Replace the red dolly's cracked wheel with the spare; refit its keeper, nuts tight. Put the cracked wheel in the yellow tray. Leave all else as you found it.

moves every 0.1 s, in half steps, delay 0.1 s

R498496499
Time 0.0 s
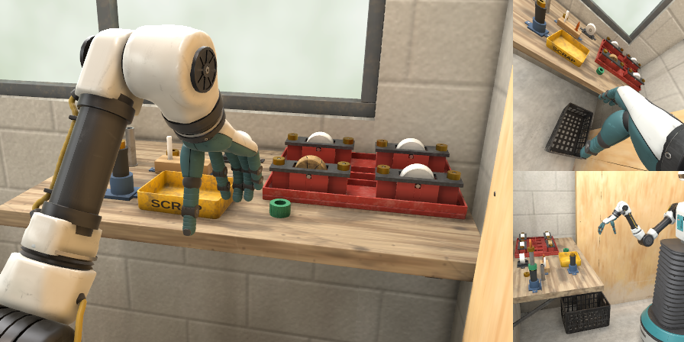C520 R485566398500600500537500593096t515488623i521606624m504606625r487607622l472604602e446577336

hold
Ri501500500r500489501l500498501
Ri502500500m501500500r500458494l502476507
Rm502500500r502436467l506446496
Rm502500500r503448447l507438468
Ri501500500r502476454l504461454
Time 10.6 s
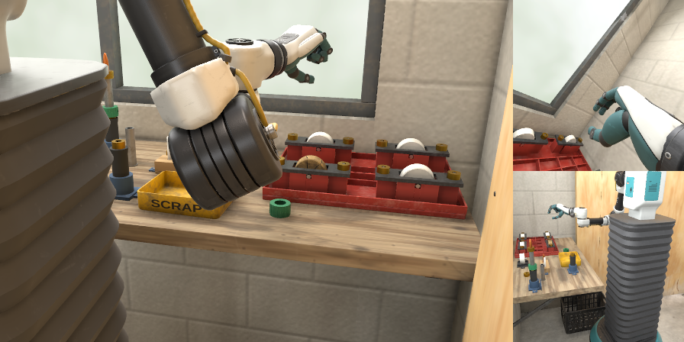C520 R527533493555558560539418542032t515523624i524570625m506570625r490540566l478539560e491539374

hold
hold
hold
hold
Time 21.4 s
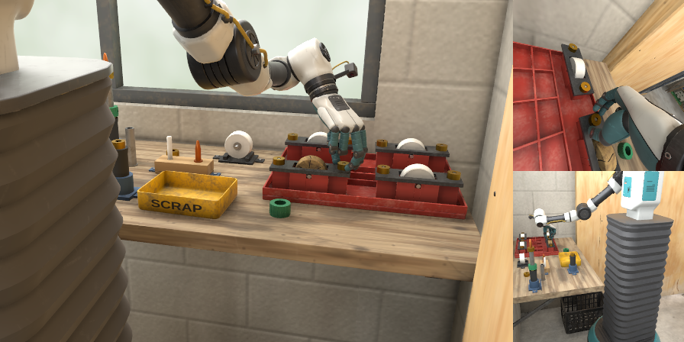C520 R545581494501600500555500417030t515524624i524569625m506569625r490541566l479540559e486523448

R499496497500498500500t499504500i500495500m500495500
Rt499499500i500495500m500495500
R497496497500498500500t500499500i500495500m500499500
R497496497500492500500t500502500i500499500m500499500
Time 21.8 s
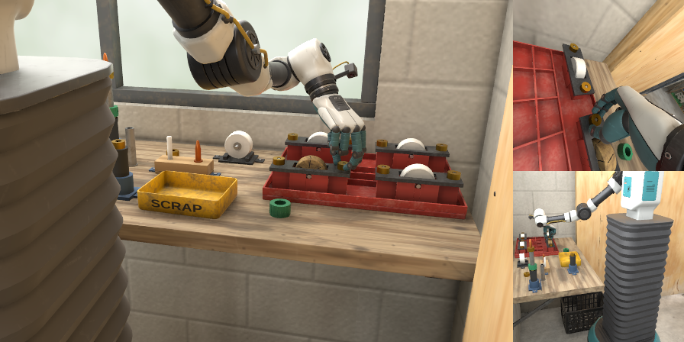C520 R545581494500600500556500417021t515527625i524563626m506564626r490541566l479540559e486523447

R496496499500484500500t501509498i499498499m500497498r500500499
R496496499500468500500t501513497i499496499m500495498r500500497l500500497
R498496499500448500500t500511497
R499496497500422500500i499495498m500495498r500500497
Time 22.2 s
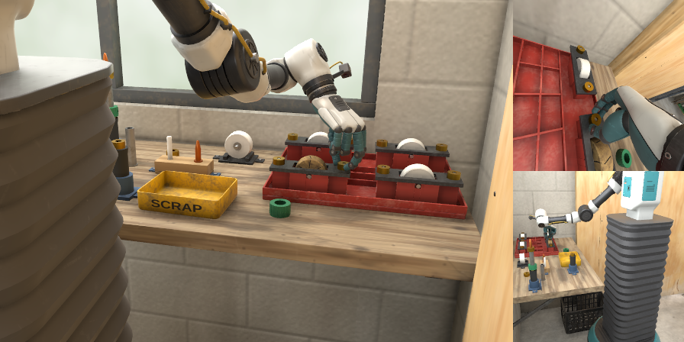C520 R545581494500600500568500427019t516529624i524563626m506563625r490541564l479540558e486526444

R499496497501402498500r500500497l501501498
R499496497503392499500t500510497l501501498
R499496497502390501500t500512497i499495499m500495498r500500497l501501498
R499496497500388500500t500514497i499494499m500494498r500500497l500500498
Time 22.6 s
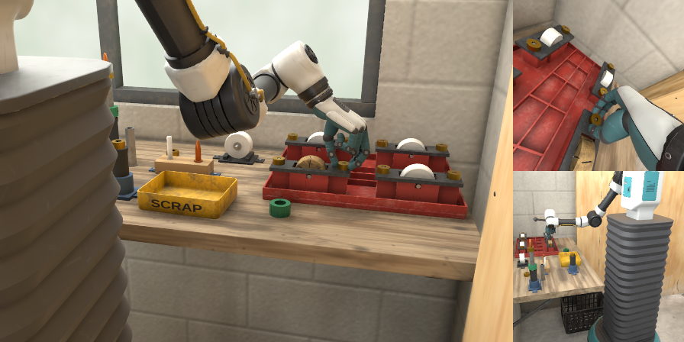C520 R545581494500600500598500482018t516529624i524562625m506562625r490541561l479541555e486537427

R499496497500386500500t499514496i499493498l500500498
R499496497500388500500r500501497l500500498
R499496497502390501500l500501498
R499496497502392501500
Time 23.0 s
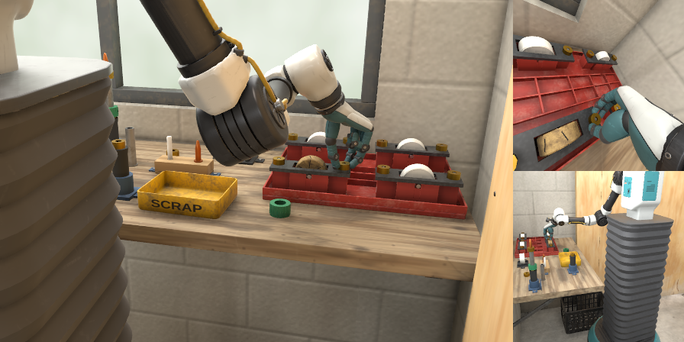C520 R545581493500600499584500554018t516530624i524563625m506562625r490541558l479541552e494539406

R499496497502394501500
R500496500502400501500t498513496m500493497r499501499
R500496500501408503500
R501496498499414502500
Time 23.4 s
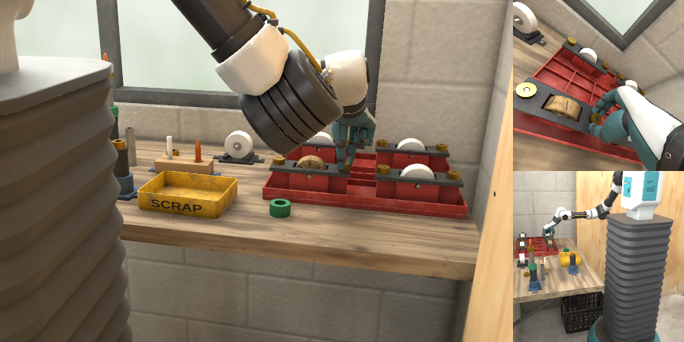C520 R545581493501600500530500596018t516530624i524563625m506563625r490542557l478542551e509530395

R501496498499416502500
R501498498499416502500
R501496498499416502500
R501496498499412502500
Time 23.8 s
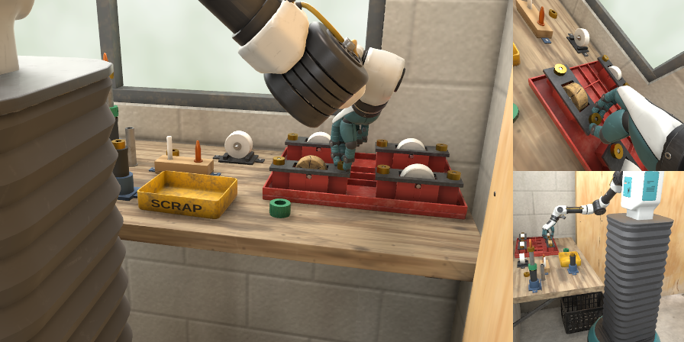C520 R545581493501600499474501596018t516530624i524563625m506563625r490542556l478542551e516523399

R500496500499414502500
R500496500501418503500
R498496499501438503500
R498496499499466502500
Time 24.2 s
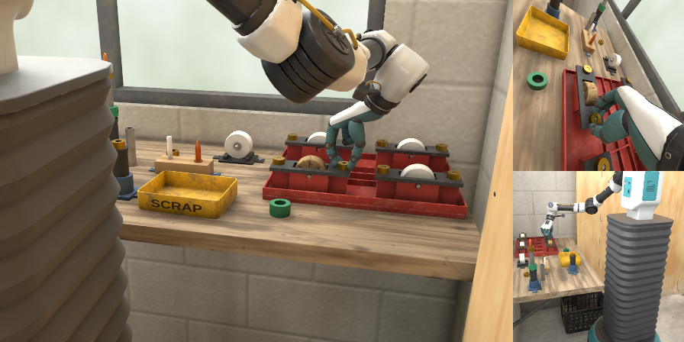C520 R545581493501600500427500568018t516530624i524563625m506563625r490542556l478542551e515519417

hold
hold
hold
R498494499500506500500t499506499i499496499m500496499
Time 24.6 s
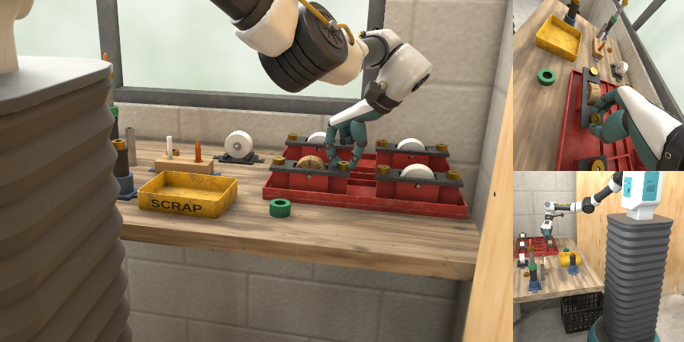C520 R545581493500600500420500561018t516530624i524563625m506563625r490542556l478542551e514517424

R498494499500514500500t501500500i500500501m500499500
R499494497500540500500t500498500i500502500m500502500
R501494498498566499500t500496500i500504500m500504500
R497494497499582502500t499495500i500506499m500506500r500499502l500499502
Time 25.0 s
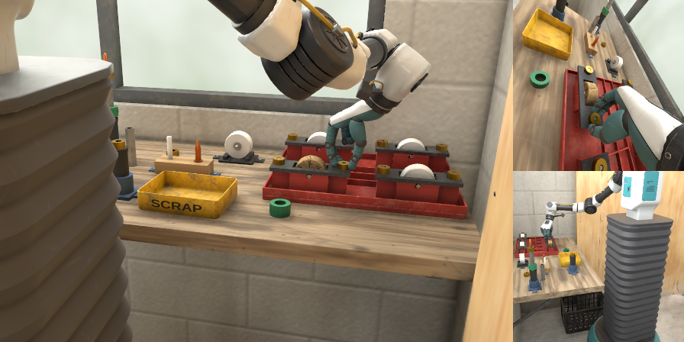C520 R546581494501600500432501573022t516528624i525565626m507565626r490542556l478542551e515519419

R497492497500586500500t499496500i499506499m500506499r500499504l500498504
R494494498502586501500i499503500m500503500l500499503
R496496501502584501500r500499506l501498503
R496496501502584501500i500499500l501498503
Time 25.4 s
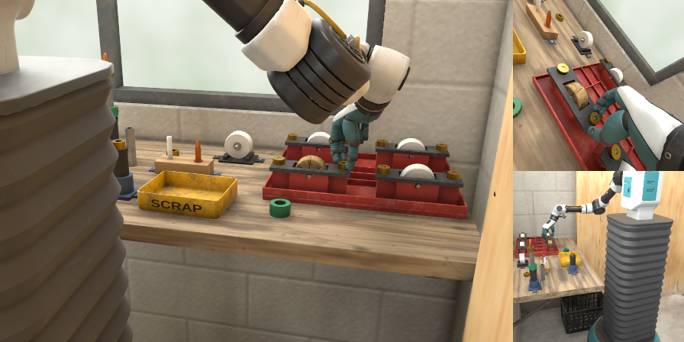C520 R546581493501600499482501598032t515524624i524571625m507570625r490541560l478540555e517522400

R496498501500586500500r500500505
R496498501500588500500r500500502l501500502
R497498501500594500500r500500502
R500498500500602500500l500500501
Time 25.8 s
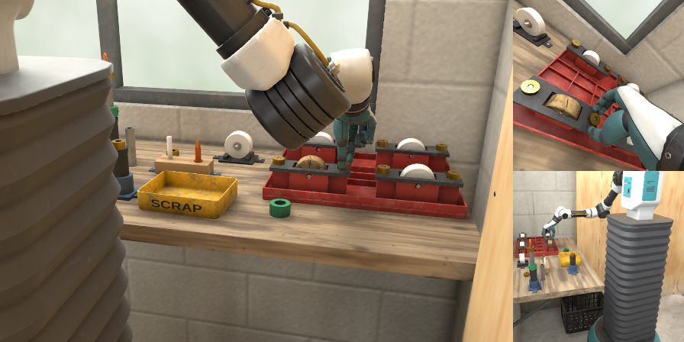C520 R545580493500600500538500593031t515524624i524570625m507570625r490540565l479538558e511528395

R500498500500608500500l500500501
R498500499498610499500
R497500501498610499500l500501501
R497500501498610499500
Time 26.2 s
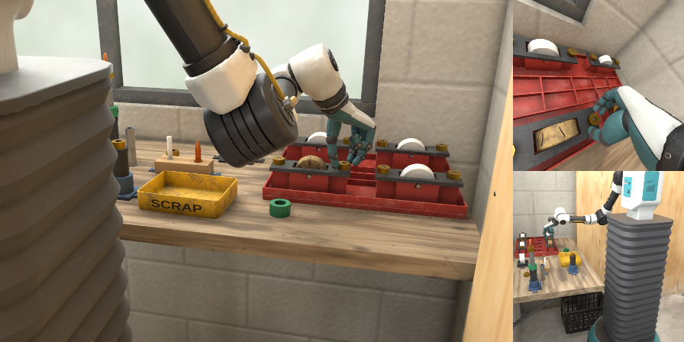C520 R545580493500600501589500546031t515524624i524570625m507570625r490540566l479538559e497538403

R497500501498612499500
R496500499497612501500
R496500499497612501500
R496498499497610501500
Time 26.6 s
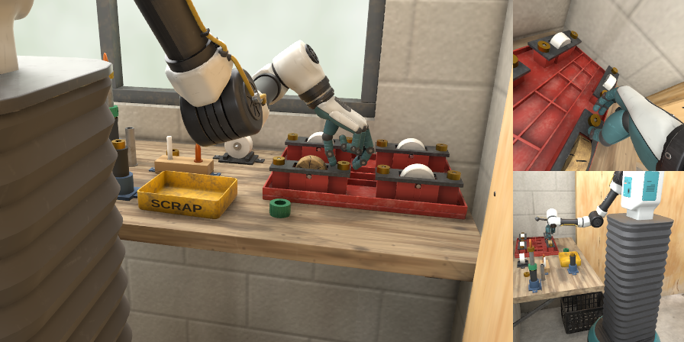C520 R546581493500600501597500475031t515524624i524570625m507570625r490540566l478539559e487538423

R496498499497602501500
R496498499497588501500
R496498499497560501500
R497496497498530499500
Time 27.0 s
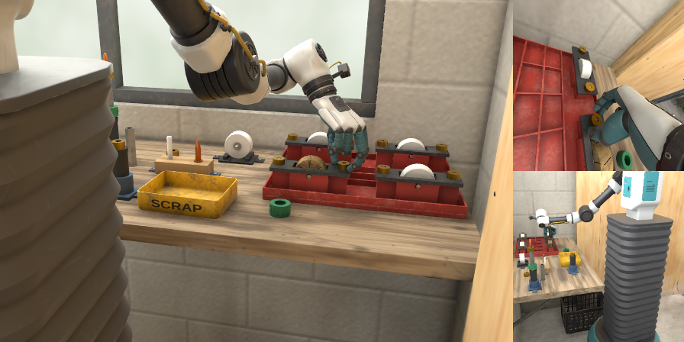C520 R545582494500600500562500422031t515524624i524570625m507570625r490540566l478539559e486527443

hold
hold
hold
Rt500505500i500496500m500495500
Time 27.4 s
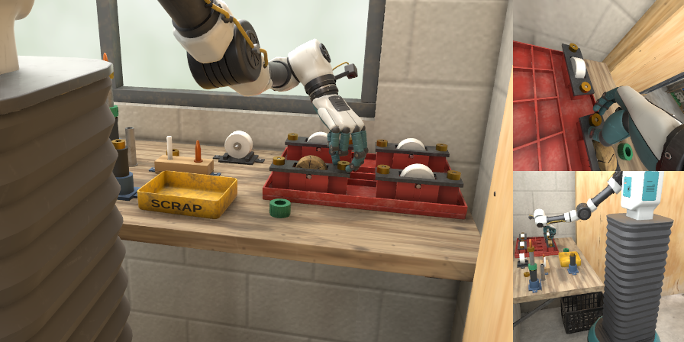C520 R545582493500600500556500417031t515524624i524570625m507570625r490540566l478539559e486523448

hold
R496496499502498501500i500496500m500494500
Rt500499500i500496500m500494500
Ri500496500m500497500
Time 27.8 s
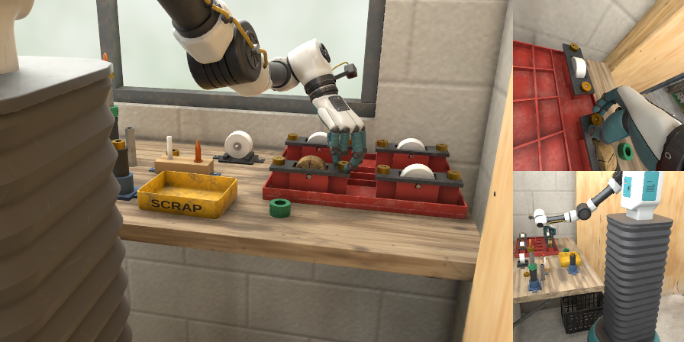C520 R545582494500600500556500417023t515527624i524566625m507565626r490540566l478539559e486523448

R498496499500498500500i500496500m500500499
R498496499500492500500i500495500
R496496501500484500500t500504500i500499500m500497499
R496496499500468500500t500509498i499497499m499493499r500500498l501500499
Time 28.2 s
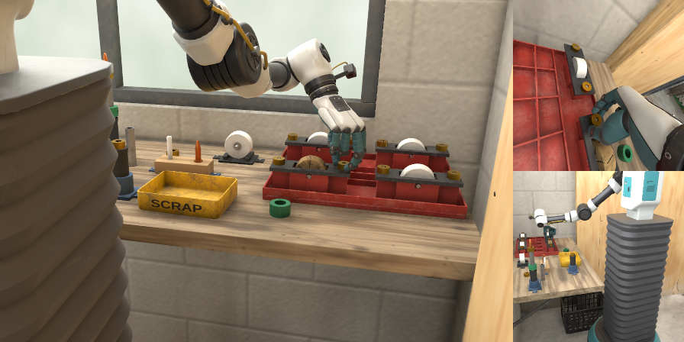C520 R545582493500600500559500420023t515526624i524562626m507564625r490540566l478539559e486524447

R496496499500448500500t501513497i499495498m499492498r500500497l501500497
R499496497500422500500t500510498
R499496497502404501500t499508498i499495498m500494498r500500497
R499496497503392499500r500500497l501501498
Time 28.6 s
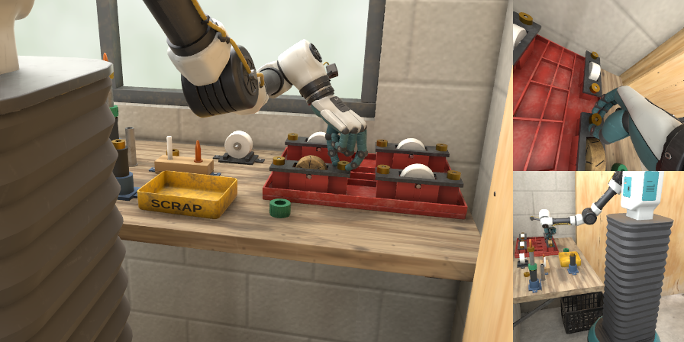C520 R545582494499600500586500449019t516528624i524562625m506562625r490540563l479539557e485531437

R496496499501390498500i499496499l501501498
R496496499501390498500t499510497r500500497l500501498
R498496499500390500500t498511497i499495499m500494498l500500498
R499496497502388501500t498513497i499494498m500493497r500501497l500500498
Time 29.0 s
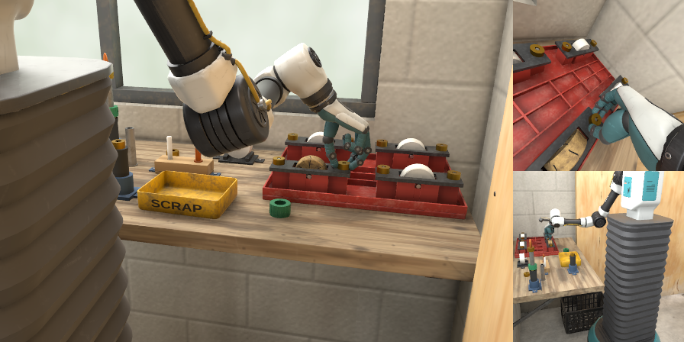C520 R545582494500600500599500511019t517528624i524562625m506562625r490540561l479540555e489540416

R499496497502388501500r500501497l500501498
R499496497502390501500l500501498
R499496497500394500500r500501498
R498496499500400500500
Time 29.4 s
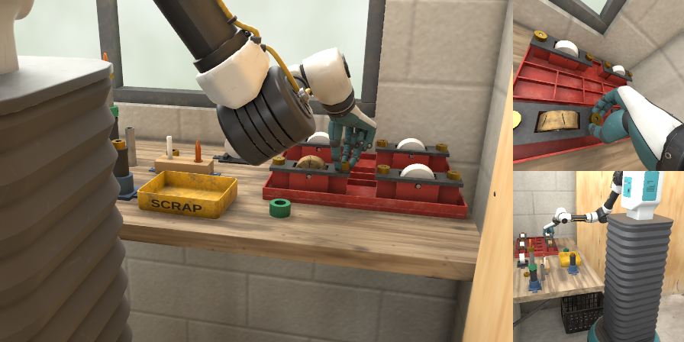C520 R545581494500600500559500581018t517529624i524563625m506562626r490541557l478541552e502535399

R498496499499410502500t497511497i499493498r500501499l500501499
R499496497501414503500
R501496498501416503500
R501496498499416502500i499494498m500491496r499502499
